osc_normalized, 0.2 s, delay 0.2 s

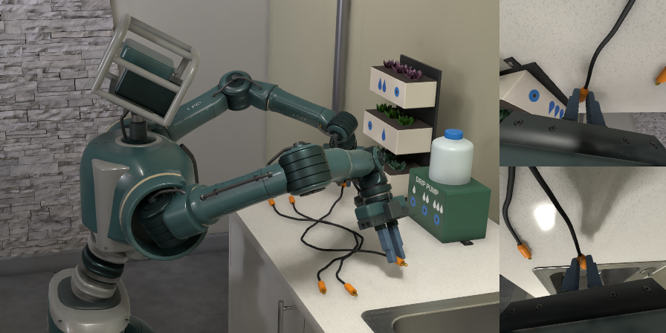R 531 -281 60, 17 -47 -87, 94 33 1, 13. L 602 180 58, 24 43 -87, -87 49 0, 13. Base. Camera -196 -1672 791, 26 91 -33, 96 -27 2

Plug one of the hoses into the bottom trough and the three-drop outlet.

[0.142, 0.181, 0.062, -0.005, -0.011, 0.378, 0.99, 0.032, 0.056, 0.034, -0.001, 0.000, -0.311, 1.00, 0.000, 0.000, 0.000]
